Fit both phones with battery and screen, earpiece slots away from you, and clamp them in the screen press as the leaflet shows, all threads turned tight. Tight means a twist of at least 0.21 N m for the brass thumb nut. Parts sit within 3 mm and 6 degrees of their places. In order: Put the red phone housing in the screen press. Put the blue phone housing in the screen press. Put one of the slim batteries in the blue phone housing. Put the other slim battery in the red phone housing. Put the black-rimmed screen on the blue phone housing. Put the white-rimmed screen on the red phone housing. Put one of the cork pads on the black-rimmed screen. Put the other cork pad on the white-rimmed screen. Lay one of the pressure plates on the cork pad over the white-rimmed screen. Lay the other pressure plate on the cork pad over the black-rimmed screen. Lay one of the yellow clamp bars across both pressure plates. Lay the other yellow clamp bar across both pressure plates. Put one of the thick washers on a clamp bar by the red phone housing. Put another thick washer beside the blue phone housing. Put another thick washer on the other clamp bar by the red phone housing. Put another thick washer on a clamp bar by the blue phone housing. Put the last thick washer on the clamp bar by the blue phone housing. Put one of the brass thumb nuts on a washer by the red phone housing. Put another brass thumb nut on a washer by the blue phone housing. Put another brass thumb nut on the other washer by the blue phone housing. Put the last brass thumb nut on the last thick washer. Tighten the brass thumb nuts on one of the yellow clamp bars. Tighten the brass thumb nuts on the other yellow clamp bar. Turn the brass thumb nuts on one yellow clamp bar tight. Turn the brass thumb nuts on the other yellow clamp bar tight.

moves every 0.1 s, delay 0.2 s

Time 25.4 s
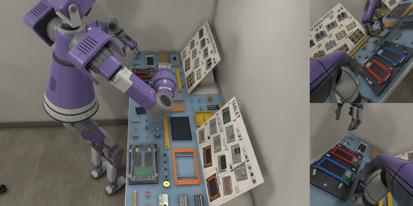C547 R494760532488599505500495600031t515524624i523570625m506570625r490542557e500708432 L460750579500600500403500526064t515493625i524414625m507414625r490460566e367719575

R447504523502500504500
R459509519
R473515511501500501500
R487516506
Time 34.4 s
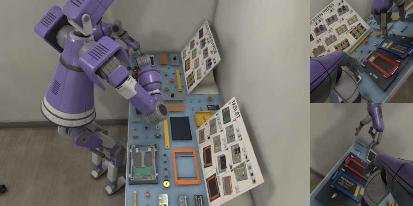C547 R486758532503600500497500600047t515505622i515590625m506543574r490540565e501728437 L466754588500600500404500526064t515493625i524414625m507414625r490460566e373725588

R562501466501500496500t501510488i501490484 L505493509
R563501470500500497500t500505494i501491491
R565501473500501497500t500503498i500497498
R566501475500501496500
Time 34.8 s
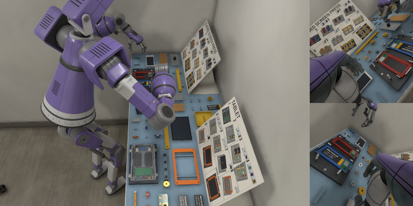C547 R511758518508600501498499600027t516518607i516576608m506543574r490540565e505709420 L468750593500600500404500526064t515493625i524414625m507414625r490460566e377723590

R566501478501501496500t500504499i500498499 L500500500
R567501479501501496500t500501500i500498500
R568501479500501496500i500498500
R568501479500501496500t500502499i500496499m500500498r500500499
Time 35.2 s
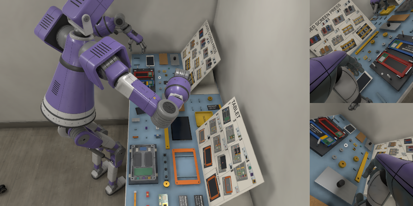C547 R538758509512599502499498600023t516521606i516573607m506543574r490540565e507701416 L468750593500600500403500526064t515493625i524414625m507414625r490460566e377723590

R566500480500501496500t500499500i500499500m501500500r500500501
R566501480500501496500t501500500i500501500m500500501
R566504480500501496500
R562511481500501496500
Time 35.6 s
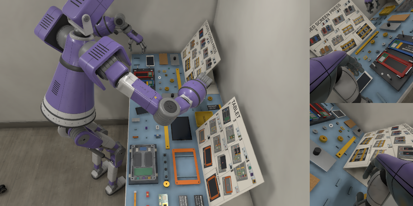C547 R566758500517599503500497600022t516520606i517572607m506543574r490540566e510704423 L468750593500600500403500526064t515493625i524414625m507414625r490460566e377723590

R545524486
R527535492499500498500
R512536497
R504527500
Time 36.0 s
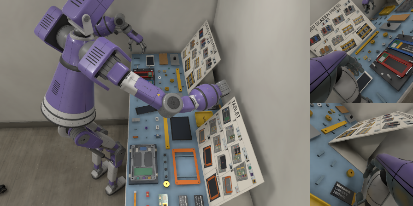C547 R585767494519598504501496600023t517521606i517573607m506543574r490540566e514710438 L468750593499600500403499526064t515493625i524414625m507414625r490460566e377723590

R500516500 L500500500
hold
hold
hold
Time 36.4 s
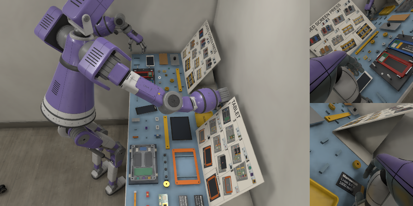C547 R586774494520598503501497600023t517521606i517573607m506543575r490540566e514712442 L468750593500600500403499526064t515493625i524414625m507414625r490460566e377723590

R498509501
R496517502500499499500
R497520502
R500516501
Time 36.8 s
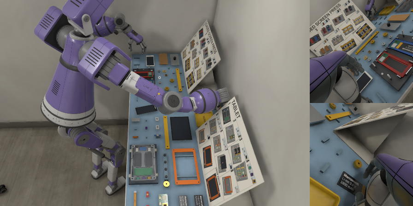C547 R586778495521598503500497600023t517521606i517573607m506543575r490540566e513714442 L468750593500600500403499526064t515493625i524414625m507414625r490460566e377723590

hold
R500503500t500503500i500497500
R500501500t501508500i501492500
R501501500t501509500i501493500
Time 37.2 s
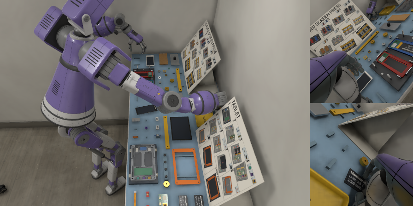C547 R586782495521598503500497600022t517521606i517573607m506543575r490540566e513715445 L468750593500600500403500526064t515493625i524414625m507414625r490460566e377723590

Rt500503499i500498499m500500499r500500499
Ri500497498m500500497r500500497
hold
Rm500500497r500500497
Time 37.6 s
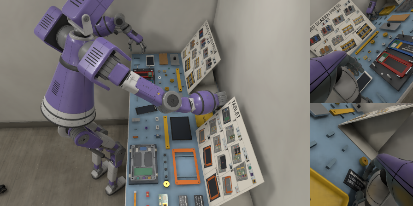C547 R586782495521598503500497600019t517523606i517570607m506543573r490540565e513715445 L468750593500600500403500526064t515493625i524414625m507414625r490460566e377723590

Rt500503500m500500497r500501498
hold
R500500500t500505499i501495498m500500497r500501498
R500495500
R500490500m500501498r500500498
R499483500i501495499m500501498r500501497
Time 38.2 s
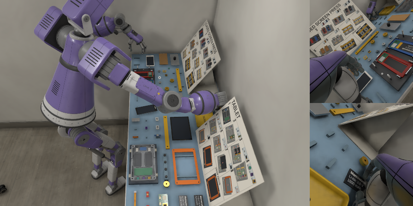C547 R586781495521598503500497600018t517523606i517570607m506544568r490541561e513715445 L468750593500600500403499526064t515493625i524414625m507414625r490460566e377723590

R497481500t500504499i500496499m500500497
R498486500m500500497r500501498
R499494500
Rr500500499
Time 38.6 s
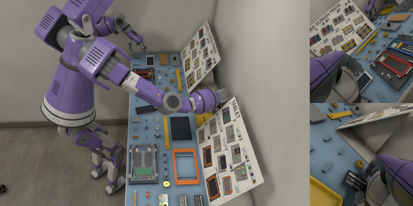C547 R585775495522598503500497600019t517523606i517570607m506544565r490542558e513713440 L468750593500600500403500526064t515493625i524414625m507414625r490460566e377723590

hold
R500499500
R500495500
R500488500
R499475500
